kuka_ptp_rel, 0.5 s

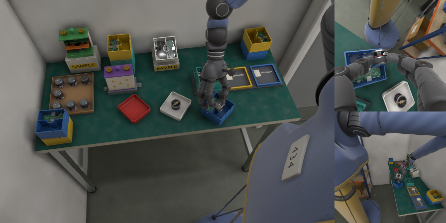R joints 60 95 -105 124 -48 14 55, 277 -460 116, -17 54 -82, 61 72 35, 41, tips 0 -50 176, 15 1 170, -15 27 178. Torso joints 893. Base. Camera 286 126 980, 15 -50 -85, -96 -27 -1

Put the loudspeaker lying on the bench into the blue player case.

PTP_REL {A1 -1.11, A2 -0.85, A3 -0.72, A4 -1.34, A5 0.68, A6 0.40, A7 -0.75}
GRIP(27.0)
